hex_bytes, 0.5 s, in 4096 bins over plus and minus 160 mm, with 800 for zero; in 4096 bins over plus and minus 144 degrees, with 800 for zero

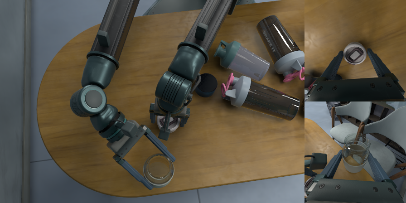R 18 727 99, 66 52 -55, -64 0 -77, 73. L 47 841 257, 0 100 0, -99 0 13, 75. Camera 868, 0 93 36, 100 0 0

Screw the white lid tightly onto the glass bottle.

8008008008008008003517F77FF7FC80180380049B
